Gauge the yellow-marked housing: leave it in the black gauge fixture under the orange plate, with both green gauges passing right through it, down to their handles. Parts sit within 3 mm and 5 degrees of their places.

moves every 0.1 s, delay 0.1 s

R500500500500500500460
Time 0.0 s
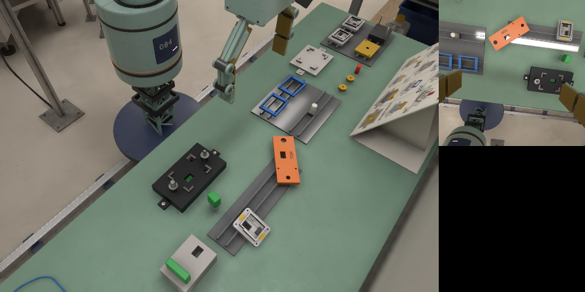C554 R521628390500600500437500423176e471480476

R500500498500500500460
R500500496500500501460
R501500489501500501460
R502500480502500502460
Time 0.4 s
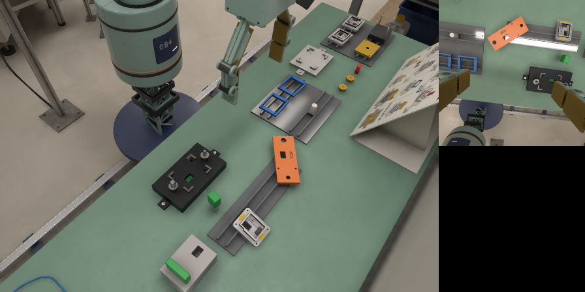C554 R521628388499600500437500423139e471481474

R503501470503500503460
R504504464504500504460
R504510461503500505460
R503518460503500505463
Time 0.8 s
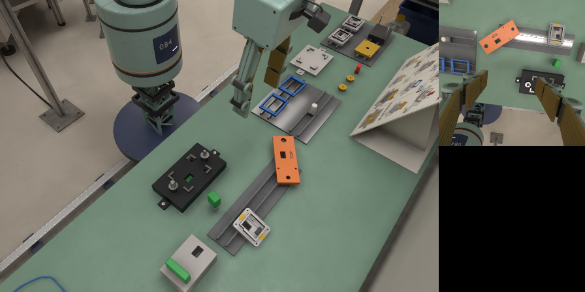C554 R522629373494600506436501423081e477490460

R504526461503500505500
R504533460502500505500
R504537460502500504500
R503538460502500504500
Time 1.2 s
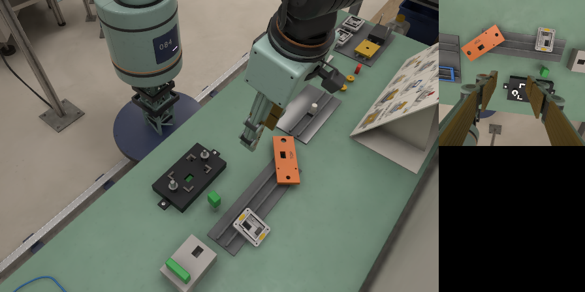C554 R523642357487598512436501423059e485507441

R503538461502500504500
R504538464501500504500
R503538466501500504500
R503538469501500504500
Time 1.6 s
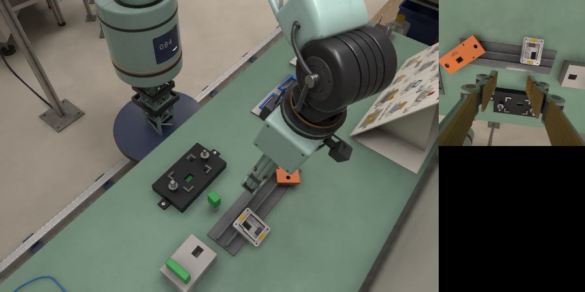C554 R524657341481597518436502423059e492528423

R503536473500499503500
R502532477499499502500
R501527482499500502500
R501523486
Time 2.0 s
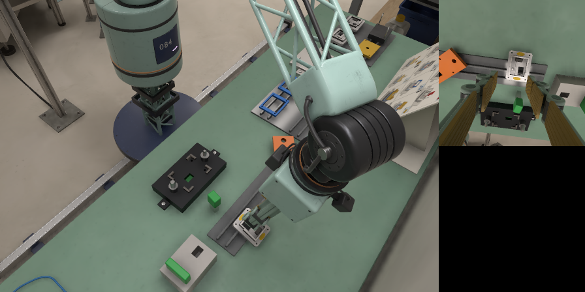C554 R525669332478595520436501423059e495542414

R501517491499500501500
R500511495
R501507498
R500503499
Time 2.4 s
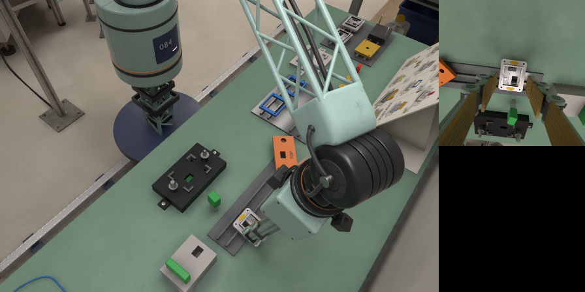C554 R525676329476595520436500423059e497551410

hold
hold
hold
R499505501
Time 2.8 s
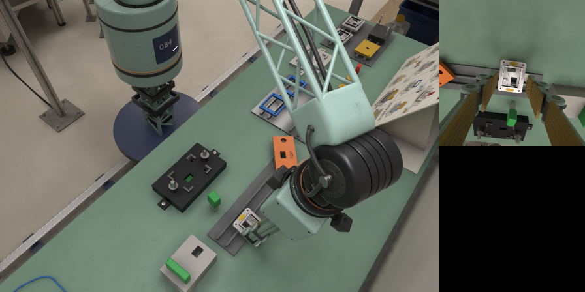C554 R525676328476595519436500423059e497550410

R497510502
R496516503
R496517504
R497513503
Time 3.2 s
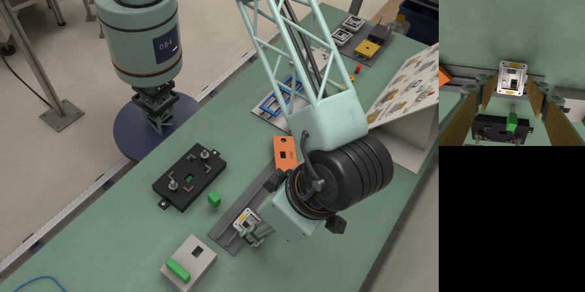C554 R524682330476595520436500423059e497552409

R498507501
hold
hold
R500499500500500500474
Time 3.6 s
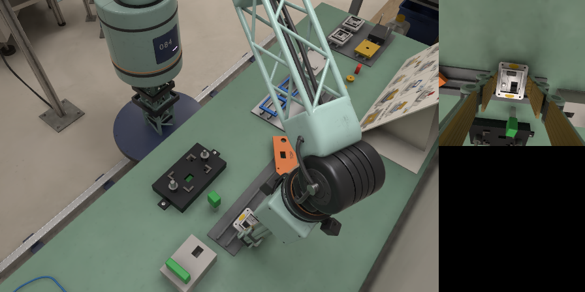C554 R523684330476595519436500423059e497552409

hold
R500500500
hold
hold
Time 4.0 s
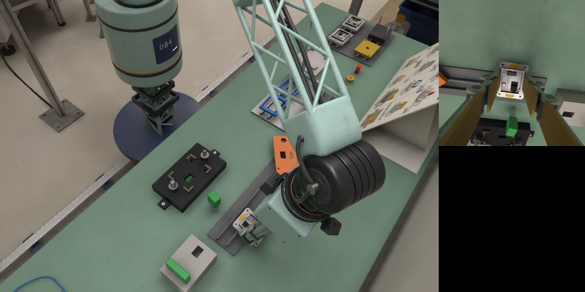C554 R523684330476595519436500423044e497552409

hold
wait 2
R500494500
R499486501500499500500
R496472504501495498500
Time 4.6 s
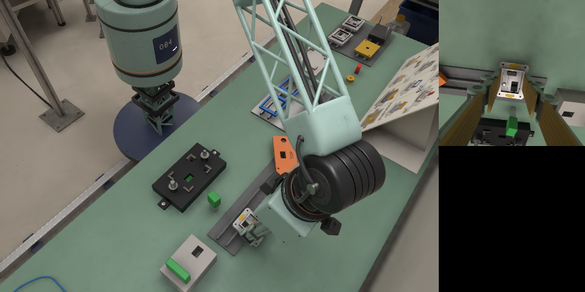C554 R523682330476595519436500423044e497550410

R492462508501490496500
R484461515502483494500
R477468522503476492500
R473482525504471491500
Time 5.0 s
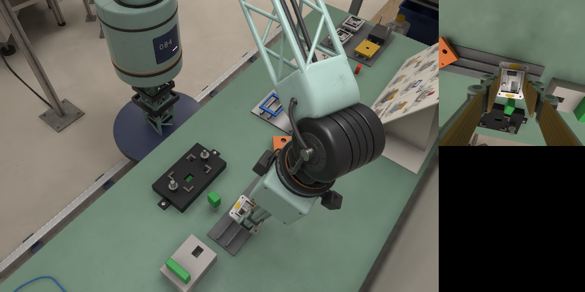C554 R520669333479596516449503414044e492537416

R472491526503469491500
R471498525503469492500
R471498526502469492500
R472499526501468492500
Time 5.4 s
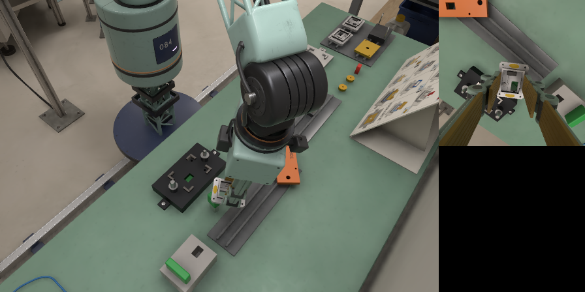C554 R506665346486599510499510401044e479514430

R472499526501468493500
R473499525500469494500
R474499524500471494500
R476500522499473495500
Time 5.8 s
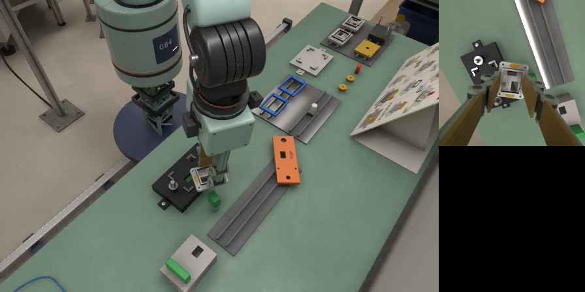C554 R495665357494600504545507411044e469502439

R479503519499476496500
R483513515500481497500
R487522512500486498500
R491526507500490499500
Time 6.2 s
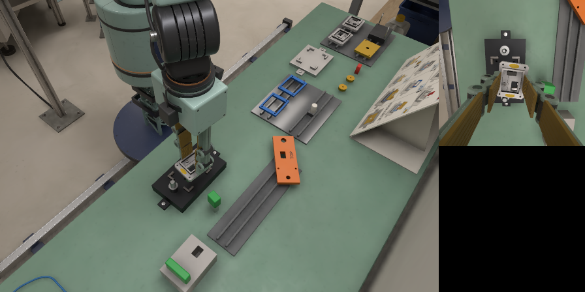C554 R487669365499600501572501431044e463499442

R495521505499494500500
R498513502499497500500
R499506501
hold
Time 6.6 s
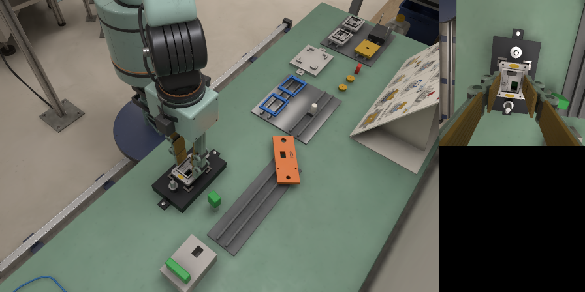C554 R484677367500600500578500437044e463501439

hold
hold
hold
R501501500
R501503500
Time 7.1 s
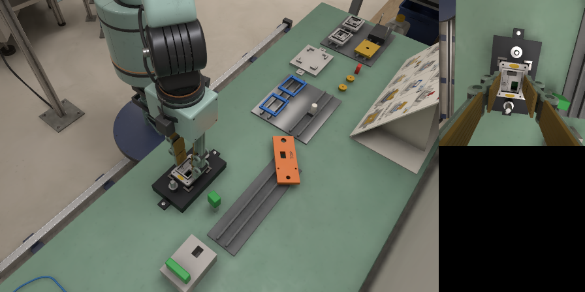C554 R484677367500600500577500437044e463501439

R500504500
R500504500
R500504500
R500505500
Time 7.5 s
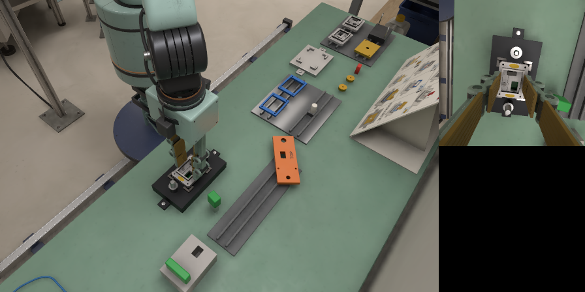C554 R485679367500600500577500437044e464502438

R500504500
R500503500
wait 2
R500500500
hold
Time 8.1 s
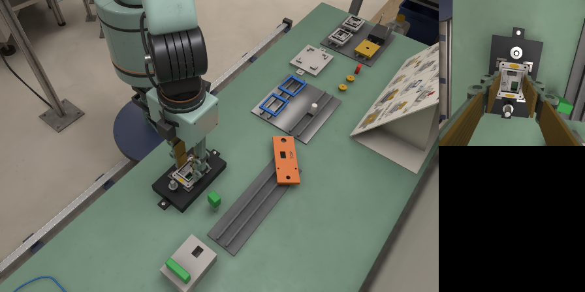C554 R485680367500600500577500437044e464503437

hold
hold
R500500500500500500512
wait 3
R500498500
